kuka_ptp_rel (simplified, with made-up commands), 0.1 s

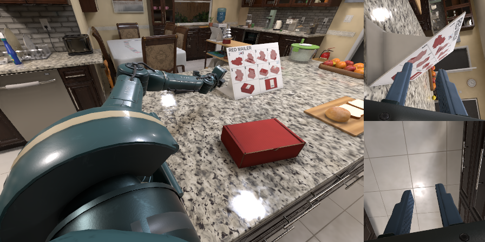R joints 113 40 -107 89 -75 85 -140, 521 -215 1072, 7 1 -100, -9 100 0, 32. L joints 93 75 -111 73 -14 -27 1, 614 664 1087, 87 48 -10, 28 -31 91, 34. Torso joints 416. Base. Head 62 36. Camera 71 77 1359, 38 71 -59, 88 -47 0

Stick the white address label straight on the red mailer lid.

L: PTP_REL {A1 -1.26, A2 0.49, A3 1.15, A4 -1.18, A5 3.06, A6 -4.47, A7 2.15}
